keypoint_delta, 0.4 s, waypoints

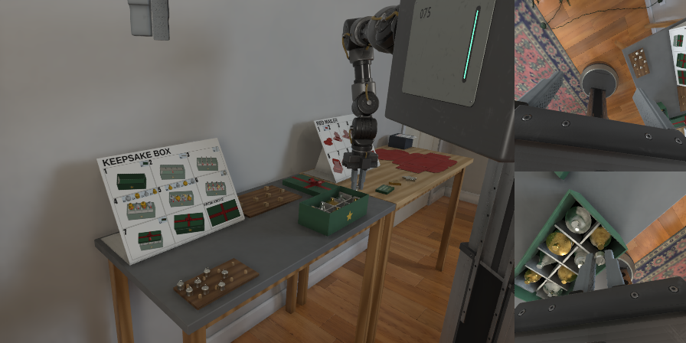R 368 435 1193, 0 100 0, 98 0 21, 16. L -126 -28 459, -1 100 0, -8 0 100, 110. Base. Camera 546, 1 31 95, 100 -3 0

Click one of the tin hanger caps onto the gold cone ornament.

R500505499516501504484501497 L500500500500500500500500500 B500501500
